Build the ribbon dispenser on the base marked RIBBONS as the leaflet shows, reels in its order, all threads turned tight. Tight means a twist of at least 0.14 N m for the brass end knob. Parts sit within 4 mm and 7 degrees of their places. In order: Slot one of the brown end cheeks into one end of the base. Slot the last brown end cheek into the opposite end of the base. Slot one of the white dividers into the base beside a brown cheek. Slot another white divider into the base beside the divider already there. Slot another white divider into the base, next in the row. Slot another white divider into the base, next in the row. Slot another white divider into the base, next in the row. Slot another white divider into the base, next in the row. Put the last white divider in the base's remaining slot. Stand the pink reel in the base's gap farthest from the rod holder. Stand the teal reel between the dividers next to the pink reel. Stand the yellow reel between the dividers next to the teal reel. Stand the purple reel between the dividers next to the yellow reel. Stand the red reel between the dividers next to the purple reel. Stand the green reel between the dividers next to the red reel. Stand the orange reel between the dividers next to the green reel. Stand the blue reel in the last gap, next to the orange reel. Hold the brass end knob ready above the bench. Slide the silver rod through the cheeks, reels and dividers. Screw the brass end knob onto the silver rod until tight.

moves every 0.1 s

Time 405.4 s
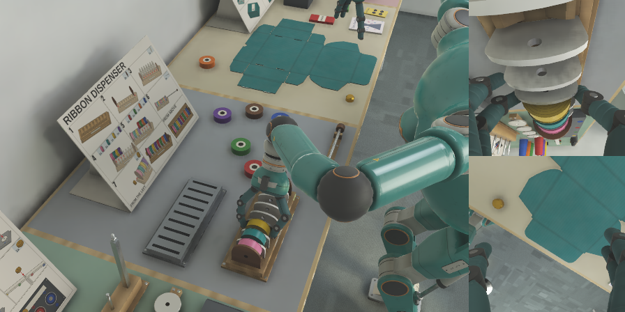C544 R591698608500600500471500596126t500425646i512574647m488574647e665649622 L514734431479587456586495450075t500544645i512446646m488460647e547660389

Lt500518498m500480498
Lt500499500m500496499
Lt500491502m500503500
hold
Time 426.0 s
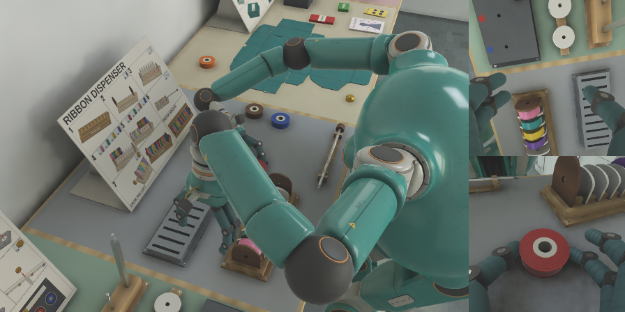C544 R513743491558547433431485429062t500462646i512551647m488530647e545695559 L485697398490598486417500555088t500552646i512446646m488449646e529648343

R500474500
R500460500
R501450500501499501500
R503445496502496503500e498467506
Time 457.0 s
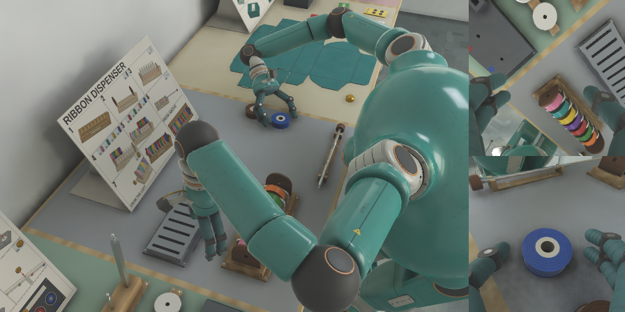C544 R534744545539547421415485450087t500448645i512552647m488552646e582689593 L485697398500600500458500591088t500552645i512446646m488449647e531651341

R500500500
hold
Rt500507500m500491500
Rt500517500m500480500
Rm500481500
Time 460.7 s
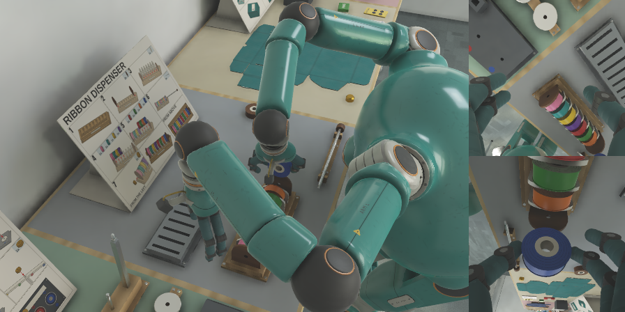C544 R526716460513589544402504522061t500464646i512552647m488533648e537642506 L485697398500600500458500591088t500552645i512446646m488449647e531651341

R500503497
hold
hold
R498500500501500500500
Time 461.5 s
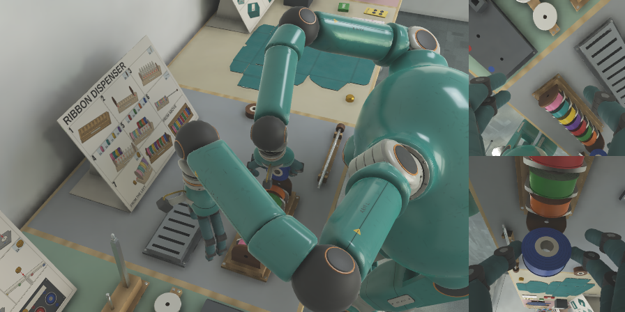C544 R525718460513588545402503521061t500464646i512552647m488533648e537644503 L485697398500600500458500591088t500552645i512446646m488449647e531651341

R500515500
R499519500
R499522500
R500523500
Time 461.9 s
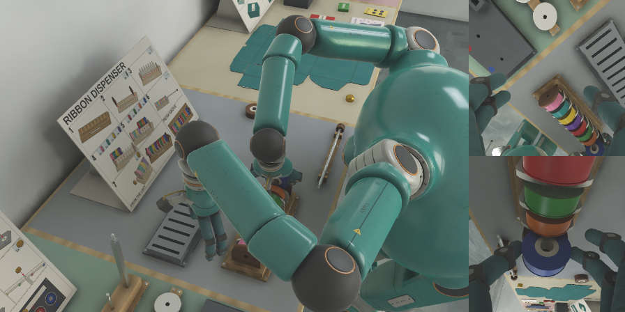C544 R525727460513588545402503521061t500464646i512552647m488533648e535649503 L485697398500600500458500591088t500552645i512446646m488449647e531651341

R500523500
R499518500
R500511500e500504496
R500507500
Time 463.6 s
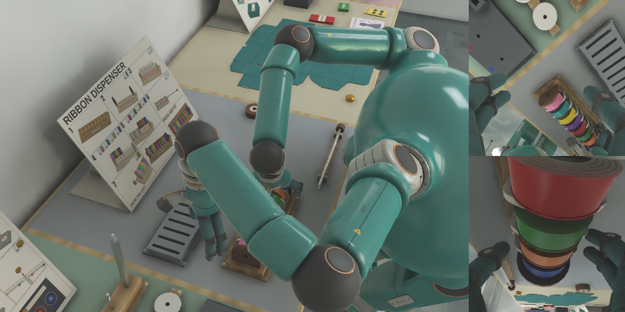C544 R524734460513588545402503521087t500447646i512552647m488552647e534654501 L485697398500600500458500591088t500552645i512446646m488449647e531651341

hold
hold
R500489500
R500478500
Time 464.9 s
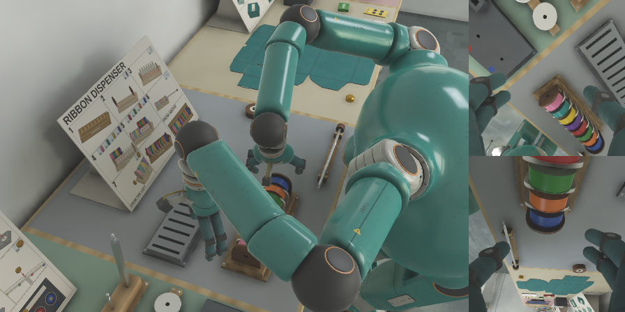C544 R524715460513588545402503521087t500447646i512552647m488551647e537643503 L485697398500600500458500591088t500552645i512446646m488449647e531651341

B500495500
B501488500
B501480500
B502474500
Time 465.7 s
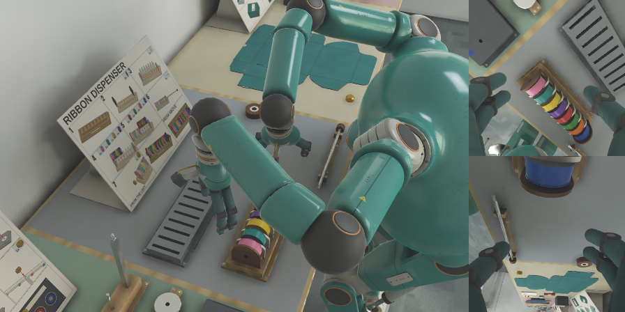C544 R530715477513588545402503522087t500447646i512552647m488551647e542643520 L490697415500600500458500591088t500552645i512446646m488449647e537651358

B502479500
B501486500
hold
hold
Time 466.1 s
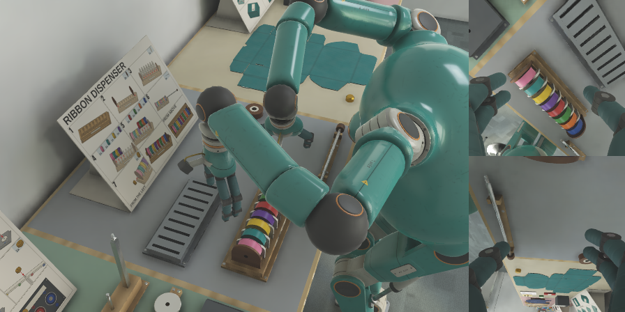C544 R532715484513588545402503522087t500447646i512552647m488551647e544643527 L492697422500600500458500591088t500552645i512446646m488449647e539651365

hold
hold
hold
hold
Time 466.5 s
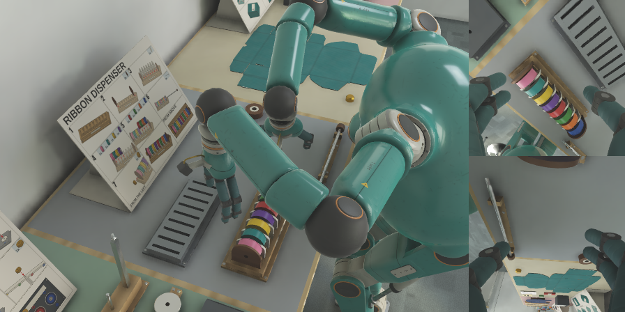C544 R532715483513588545402503522087t500447646i512552647m488551647e544643526 L492697421500600500458500591088t500552645i512446646m488449647e538651364

hold
hold
R503498511498492501500 L506501509500508500500t500494500i500509500m500508500
R507496524496483501500 L513502519500518499500t500490500i500512500m500512500
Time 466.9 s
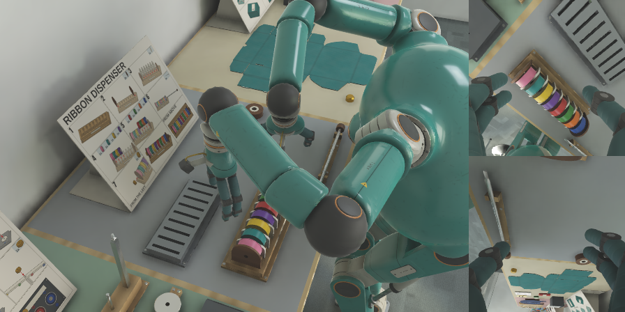C544 R532715486508589545401502513087t500447646i512552647m488551647e544642529 L494697424500600500465500594081t500549645i512450646m488452647e538651364

R511494537494475501500 L519503528500527499500i500512500m500511500
R513494545493469500500 L523504534500533499500t500493500i500512500m500512500
R514493548493466500500e511487565 L525505537500536498500t500496500i500512500m500511500
R514492549493466499500e518489568 L525505538500536498500t500496500i500510500m500505500
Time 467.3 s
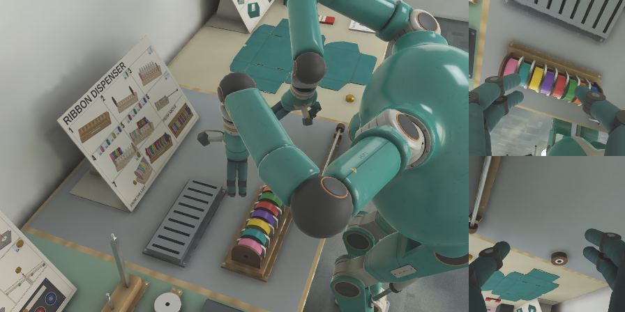C544 R538712505489593535406502467087t500447646i512552647m488551647e547636553 L504699438502600499514501599059t500541645i512464647m488466647e533646369

R514492550494466497500e523496571 L526505537500536498500t500491500i500505500m500504500
R514493550494466496500e530503573 L526504537500536499500t500495500i500503500
R513493550495465496500e539507573 L525504538500536499500t500495500i500502500m500502500
R513494550495465495500e549511571 L525505537499536498500i500503500m500503500
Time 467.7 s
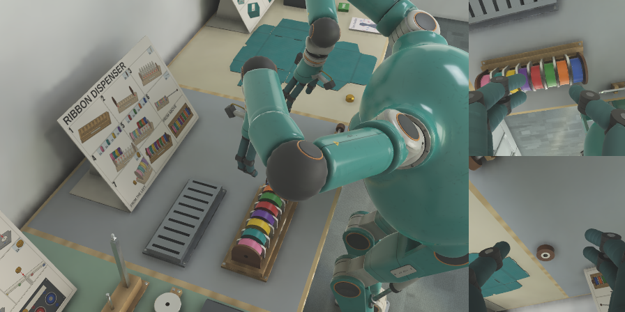C544 R543709526481596518435502424087t500447646i512552647m488551647e560636585 L515701455502600497564502577049t500534645i512468647m488468647e524638381

R513493549496466494500 L526505537499536498500t500491499i500507499m500508499
R513493549497465493500 L526505537500536499500t500498500i500502500m500502500
R513493549498465493500 L526505537500536499500i500499500m500499500
R512493549499465493500 L526504537499536499500
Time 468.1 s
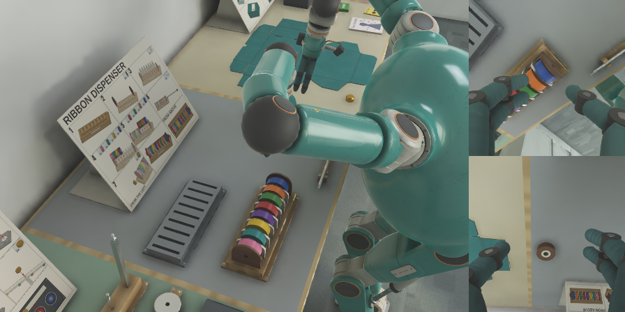C544 R549705547485599504481501402087t500447646i512552647m488551647e587643610 L526703470501600494595502533043t500531645i512471646m488471647e515630399

R512493549500465492500 L525504537499536500500
R512492548500465492500 L525505537499536500500
R513492547501465493500 L525505537499536500500m500499500
R513493547502464493500 L526505537499536500500
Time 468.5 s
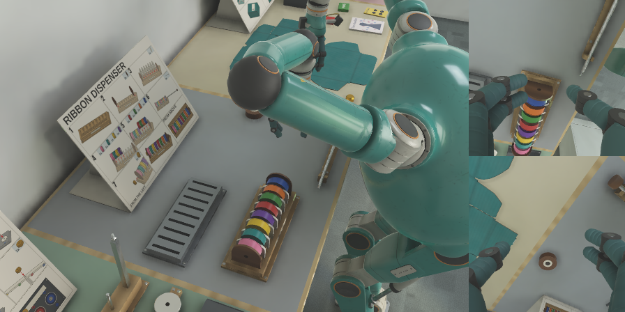C544 R555702568495600499533501405087t500447646i512552647m488551647e611647618 L537705487496600492598502479045t500532645i512470646m488470647e509627423

R512493547504464493500 L526504537500536500500e499498553
R512493547505464493500 L525505537500536500500e503499552
R513492547505465494500 L525505537500536500500e505503551
R513493547505465495500 L526505537500536501500e507506550
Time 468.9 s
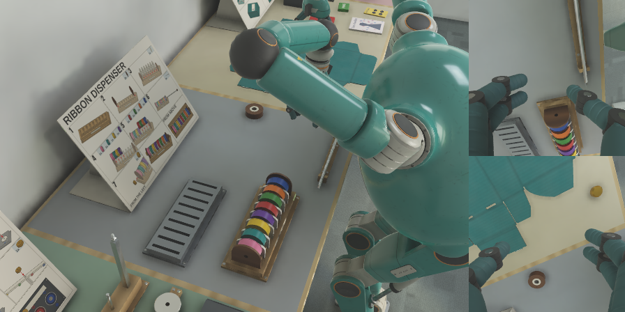C544 R560699588504600505576501435087t500447646i512552647m488551647e624648619 L548707503492599494572502431045t500532645i512470646m488469647e509627447

R512493546506465495500 L526505537500536501500e510506547
R512493543507467496500 L526505537500536501500
R510494534506473498500 L525504537500536501500
R507496524504481499500 L525504536500536501500
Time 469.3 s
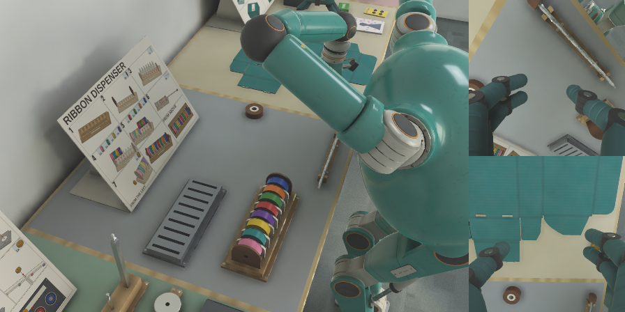C544 R565696605504599515596500473087t500447646i512552647m488551647e633648618 L559709519488599499526502403045t500532645i512470646m488469647e514630467

R503498513503490499500 L525505536501536501500
L525505537501536501500e518509533
L525505536501536501500
L526505536501536501500
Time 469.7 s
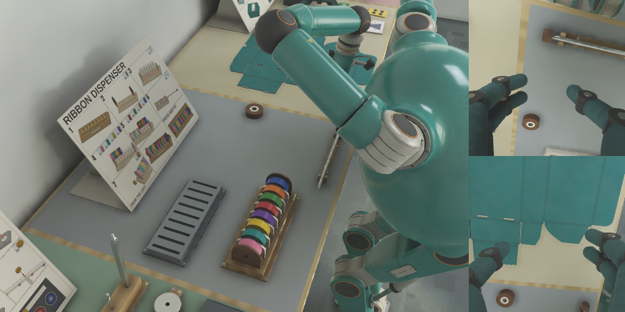C544 R565696608504598517598500478087t500447646i512552647m488551647e635648618 L570711535488599506472502404045t500532645i512470646m488469647e522635482

R500500500 L525505537501537501500
L525505537502537501500
L525504536502536501500e519514523
L525505536502536501500e519514521
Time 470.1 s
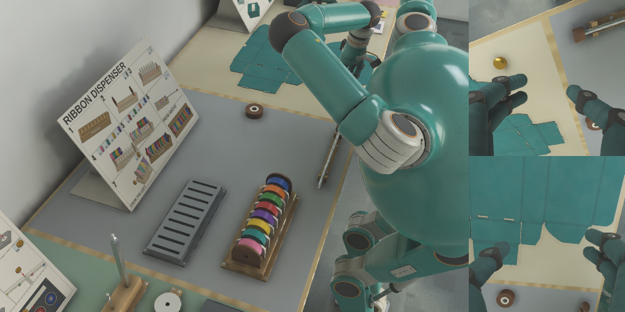C544 R565696608504598517598500478087t500447646i512552647m488551647e635648618 L581713551492599513427503432045t500532645i512470646m488469647e530642493

L525508536502536501500e521515521
L524514535502535500500
L519525528501529500500
L513535520501521500500
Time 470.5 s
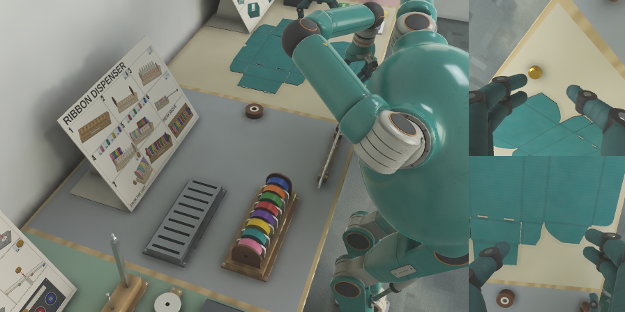C544 R565696608504598517598500478087t500447646i512552647m488551647e635648618 L591722565498599516404503473045t500532645i512470646m488469647e539651502

L507535511501511500500
L503528504501504500500
L501516501
hold
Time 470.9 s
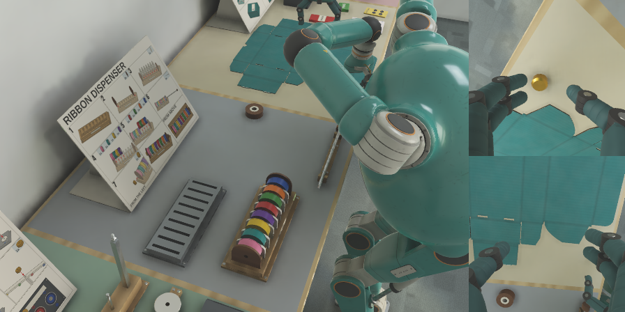C544 R565696608504598517598500478087t500447646i512552647m488551647e635648618 L592732567500598517402503479045t500532645i512470646m488469647e541659505

hold
hold
L504501507
L507502514e514502507
L506501511
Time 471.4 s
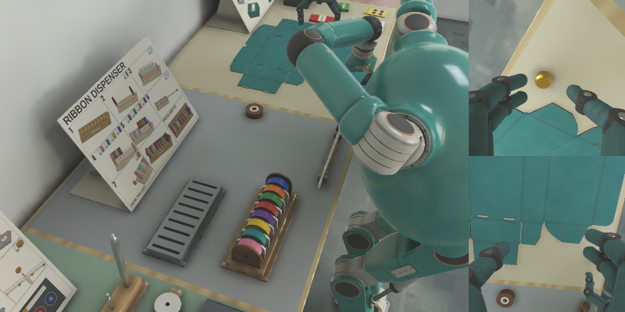C544 R565696608504598517598500478087t500447646i512552647m488551647e635649618 L594732570500598517402503479045t500532645i512470646m488469647e543660506

L502500504
hold
hold
L499513505
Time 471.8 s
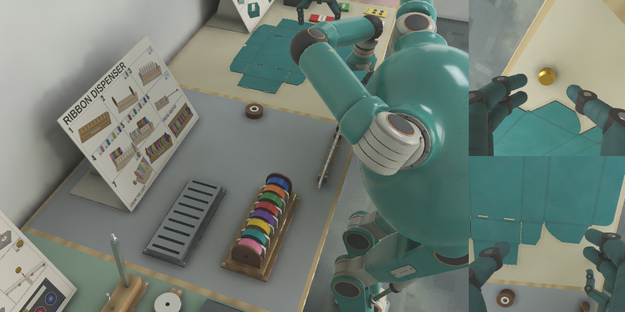C544 R565696608504598517598500478087t500447646i512552647m488551647e635649618 L594732571500598518402503479045t500532645i512470646m488469647e544660507

L499525509501501500500
L499528507
L499522503
L500512501
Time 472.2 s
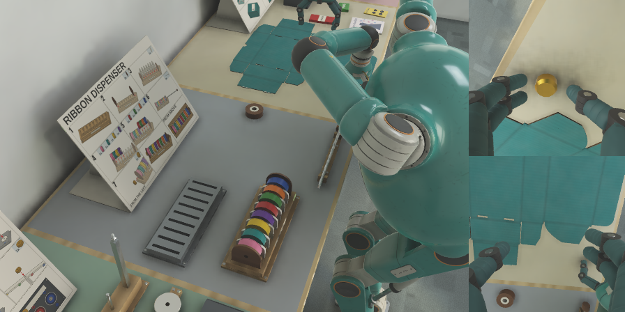C544 R565696608504598517598500478087t500447646i512552647m488551647e635649618 L594743573500598518402504480045t500532645i512470646m488469647e546667508

hold
hold
hold
Lt500492500i500508500m500509500
Lt500488500i500511500m500512500
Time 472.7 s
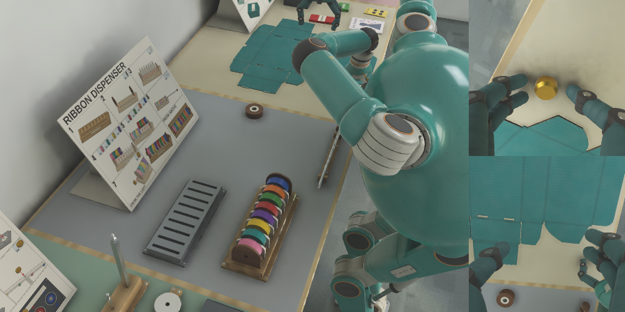C544 R565696608504598517598500478087t500447646i512552647m488551647e635649618 L594743574500598518402504480040t500529645i512472646m488473647e546667508

Lt500488500i500512500m500512500
Lt500489500i500512500
Lt500498500i500505500m500506500
Lt500502500i500505500m500501500
Lt500494498i500504499m500505498
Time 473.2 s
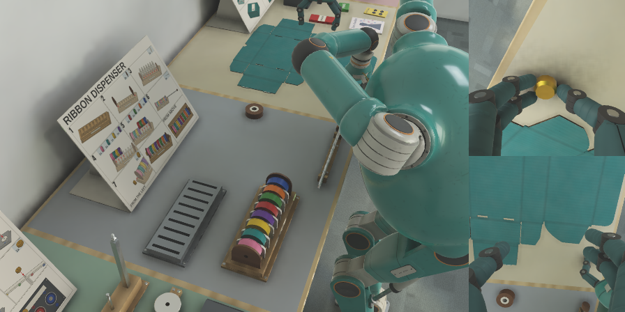C544 R565696608504598517598500478087t500447646i512552647m488551647e635649618 L594743574500598519402504480023t500521646i512480647m488481647e546667508

Lt500481493i500513496m500513495
Lt500471486i500522491m500522490
Lt500470484i500525489m500525489
Lt500472485
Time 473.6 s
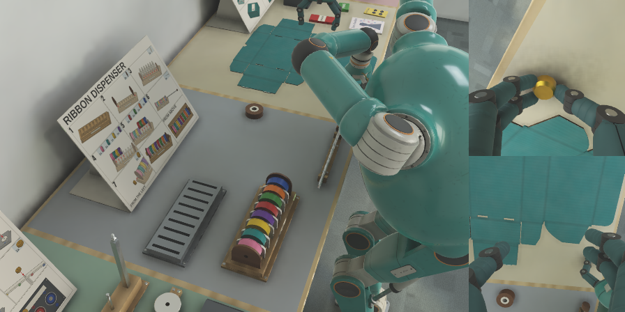C544 R565696608504598517598500478087t500447646i512552647m488551647e635649618 L594743574500598519402504480017t500516645i512481646m488483646e546667508

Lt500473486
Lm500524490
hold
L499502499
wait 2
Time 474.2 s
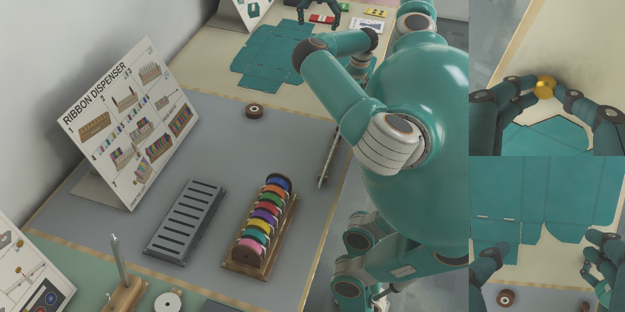C544 R565696608504598517598500478087t500447646i512552647m488551647e635649618 L594743574500598519402504480017t500516644i512481646m488483646e546667508

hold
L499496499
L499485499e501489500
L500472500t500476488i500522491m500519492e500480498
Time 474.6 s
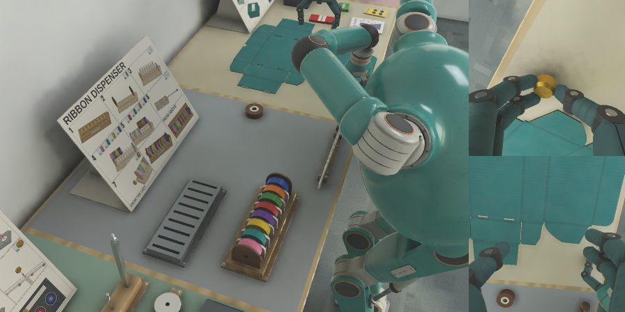C544 R565696608504598517598500478087t500447646i512552647m488551647e635649618 L593739574500598519402504480014t500515644i512481646m488487645e546665508

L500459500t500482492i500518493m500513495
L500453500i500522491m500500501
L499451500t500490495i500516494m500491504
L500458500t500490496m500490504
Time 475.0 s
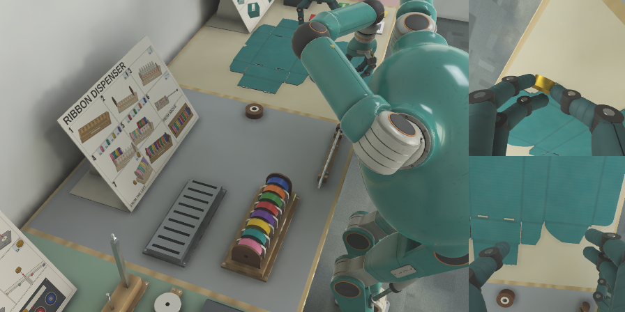C544 R565696608504598517598500478087t500447646i512552647m488551647e635649618 L594719573500598519402504480009t500512643i512479647m488493643e545655506

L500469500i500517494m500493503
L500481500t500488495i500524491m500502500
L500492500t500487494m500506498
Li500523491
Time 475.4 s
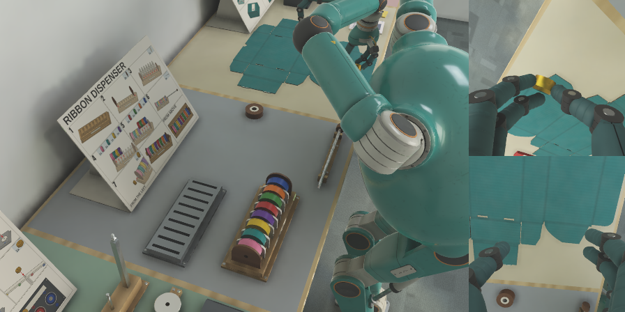C544 R565696608504598517598500478087t500447646i512552647m488551647e635649618 L594712573500598518402504480010t500513644i512480647m488492644e545651505

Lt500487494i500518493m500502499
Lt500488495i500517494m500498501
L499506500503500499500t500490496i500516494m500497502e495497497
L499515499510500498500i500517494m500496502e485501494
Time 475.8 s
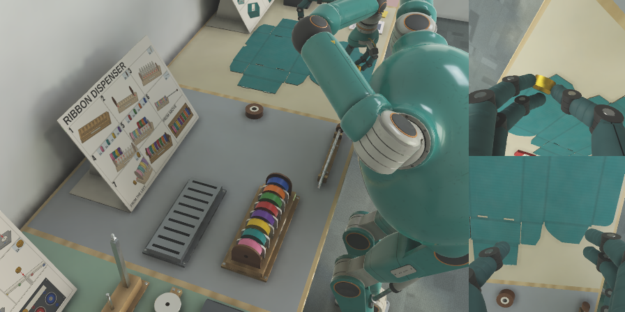C544 R565696608504598517598500478087t500447646i512552647m488551647e635649618 L593714574500598522402505480011t500513644i512480647m488491645e545651505

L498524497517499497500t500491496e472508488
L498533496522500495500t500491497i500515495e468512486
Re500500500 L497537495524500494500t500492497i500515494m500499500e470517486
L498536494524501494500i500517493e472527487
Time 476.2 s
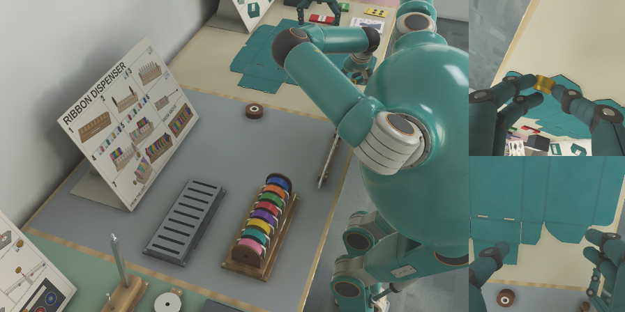C544 R565696608504598517598500478087t500447646i512552647m488551647e635649617 L592728573506585552403518483012t500514645i512480647m488489646e533655500

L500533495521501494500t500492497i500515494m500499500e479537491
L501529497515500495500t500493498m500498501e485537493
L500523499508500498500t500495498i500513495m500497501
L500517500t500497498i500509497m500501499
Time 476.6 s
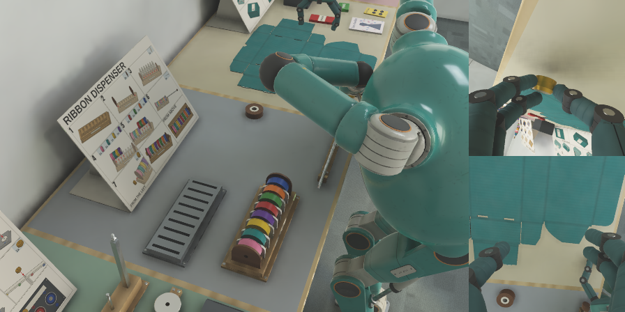C544 R565696608504598517598500478087t500447646i512552647m488551647e635648617 L592740572511573567404525488014t500516645i512481646m488487646e526670497

L500512500501500500500t500497499i500507498m500500499
L500508500i500508498m500501499
L500505501t500493498i500509498m500502500
Lt500492497m500502499
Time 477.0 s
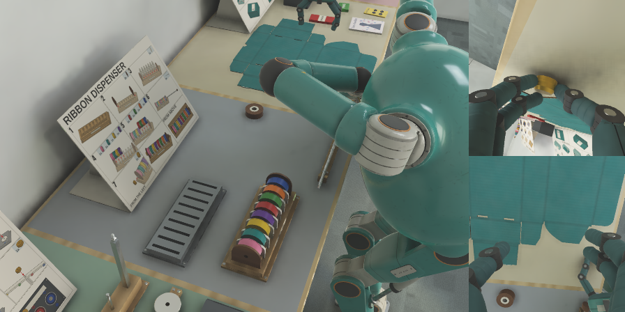C544 R565696608504598517598500478087t500447646i512552647m488551647e635648617 L592743572511573568404526488015t500517646i512482646m488488645e526673497

Lt500491497i500510497m500503499
Lt500490496i500511496m500504498
Lt500489496i500512496m500505498
Lt500494498i500507498m500503499
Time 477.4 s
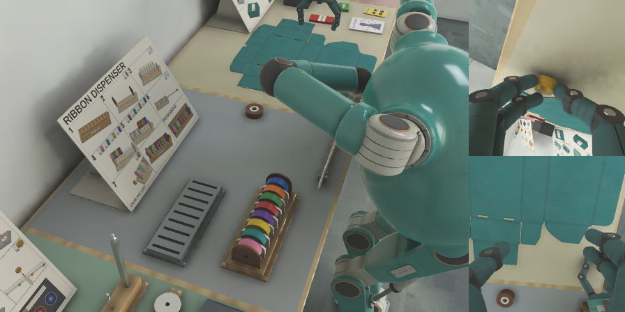C544 R565696608504598517598500478087t500447646i512552647m488551647e635648618 L592743572511573568404526488014t500516645i512482646m488489645e526674497

Lt500499500i500501500m500500501
Lt500502500i500499500m500498500
Lt500503500i500497500m500496501
Lt500504500i500497500m500495501
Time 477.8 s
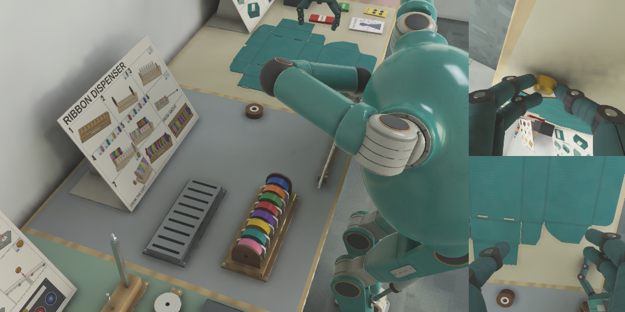C544 R565696608504598517598500478087t500447646i512552647m488551647e635648618 L592743572511573568404526488017t500517645i512479647m488487645e526674497

L500501500t500509500i500493500m500490501
Lt500518500i500487499m500483501
Lt500520500i500491499
Lt500519501i500496500
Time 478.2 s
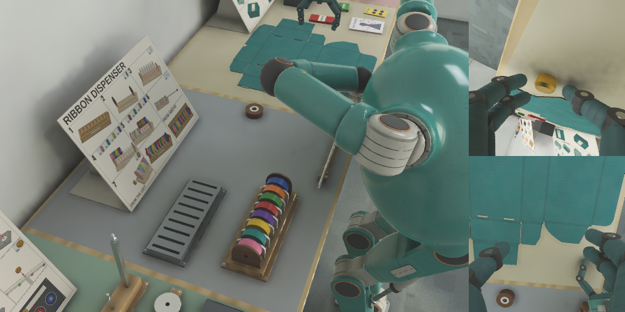C544 R565696608504598517598500478087t500447646i512552647m488551647e635648618 L593742572511573568404525488041t500528644i512469646m488472646e526673497

Lt500516501
hold
Lt500512501
Lt500511502
hold
L497500499
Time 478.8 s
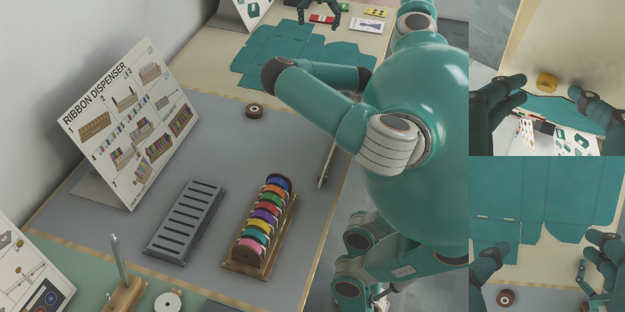C544 R565696608504598517598500478087t500447646i512552647m488551647e635648617 L593742572511573568404525488047t500533644i512469647m488469646e526673497

L498492497t500510502
L499486497496500501500t500508502
L501485500489500503500t500497501
L501489502482499504500t500492500
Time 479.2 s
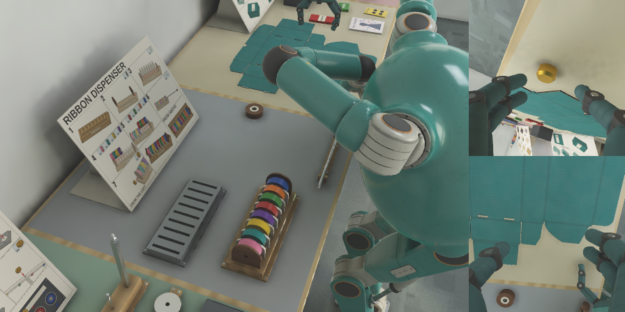C544 R565696608504598517598500478087t500447646i512552647m488551647e635648618 L592737571508580559403521485054t500540647i512469647m488469646e528666498

L502493503478499505500t500491499
L501496504477500505500t500494499
L502498504478500505500
L502498503480500504500
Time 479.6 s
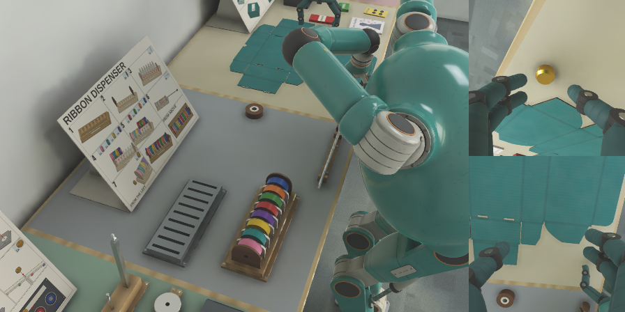C544 R565696608504598517598500478087t500447646i512552647m488551647e635648618 L593736572501595530402508480047t500533646i512469647m488469646e539658504

L502498501484500503500t500499500
L501499501490500501500
hold
L500500500499500500500
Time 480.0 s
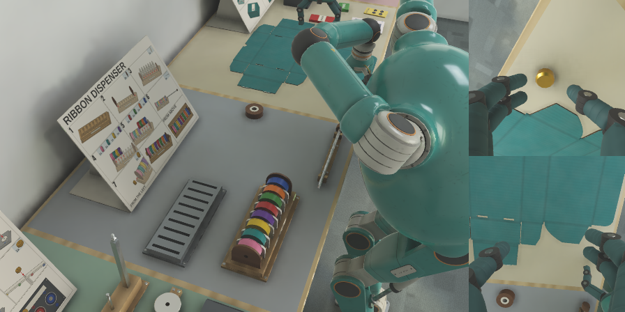C544 R565696608504598517598500478087t500447646i512552647m488551647e635648618 L593735572500598518402504479046t500532646i512469647m488469646e545660507

hold
hold
L501508502t500499500i500501500
L501515504500500501500t500491498i500507499m500506499
L501516504t500497500i500504500m500503500
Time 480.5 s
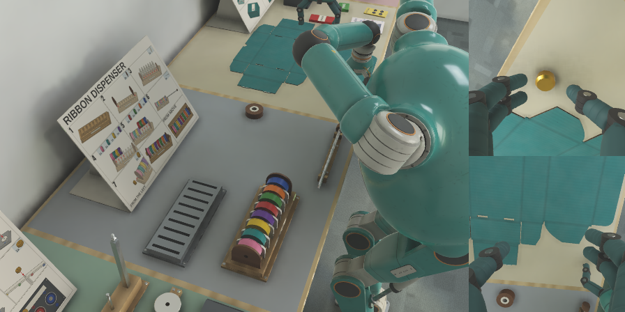C544 R565696608504598517598500478087t500447646i512552647m488551647e635648617 L594739573500598517402503479043t500530645i512471647m488470646e547662508

L501514503t500491498i500507499m500507499
L501511502t500482494i500514496m500514496
L500508501t500501501i500499501m500500501
L500505500t500507502i500495501
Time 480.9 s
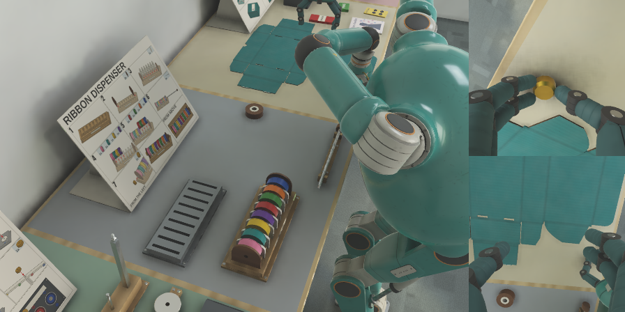C544 R565696608504598517598500478087t500447646i512552647m488551647e635648617 L594743574499598518402503479021t500518642i512480645m488480644e548665509

Lt500513504i500492502m500492503
Lt500506501i500492502m500496501
Lt500505501i500492502m500499500
Lt500498501i500500502m500505500
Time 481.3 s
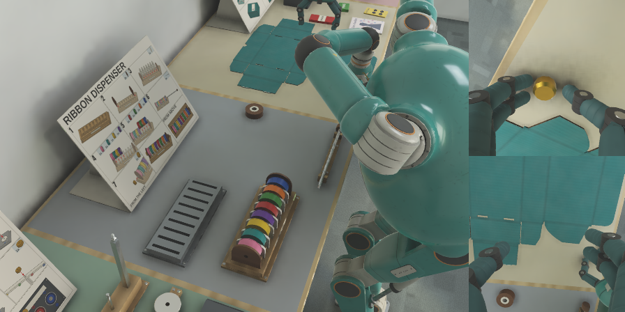C544 R565696608504598517598500478087t500447646i512552647m488551647e635648617 L594743574499598518402503479035t500527645i512476646m488473647e548665509

L500502500t500489501i500509501m500513500
L501501500t500491501i500506501m500509500
Lt500491497i500508498m500507498
Lt500485493i500515495m500512495
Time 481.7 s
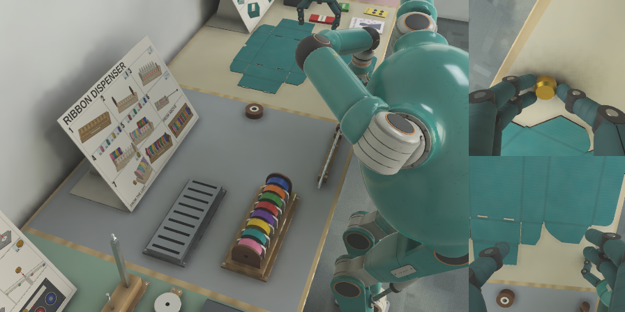C544 R565696608504598517598500478087t500447646i512552647m488551647e635648618 L595743574500598518402503479022t500519646i512480647m488481647e548665509

Lt500479490i500518494m500517493
L499501500t500481491i500515495
Lt500482492m500517494
hold
hold
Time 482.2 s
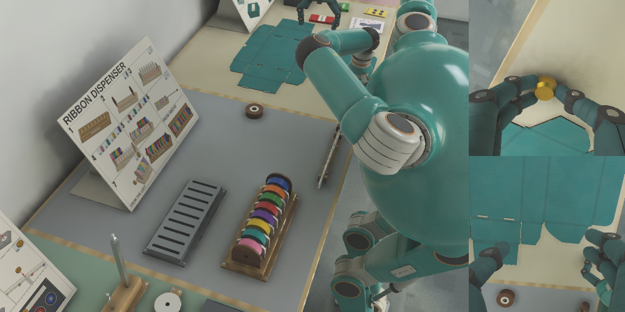C544 R565696608504598517598500478087t500447646i512552647m488551647e635648617 L595743574500598518402503479018t500517644i512483646m488482646e548665509

hold
hold
L499490500
L499478500e499484498
L500464500t500485494i500513495m500512495e498476496
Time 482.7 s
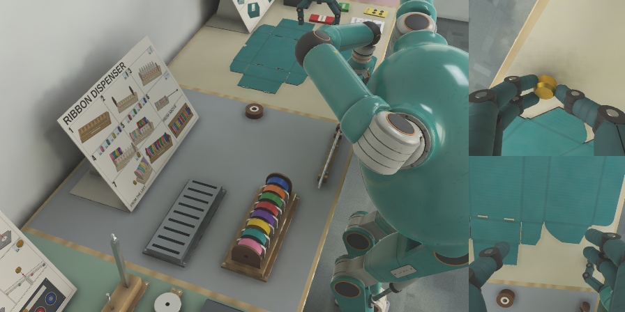C544 R565696608504598517598500478087t500447646i512552647m488551647e635648618 L594737574499598518402503479017t500517644i512482646m488484646e548662508

L500455500t500488495i500511496m500510496e498475496
L500452500t500486494i500513495m500512495e499476495
L500455500t500483493i500515495m500513495e501476495
L500464500m500514494e500482495
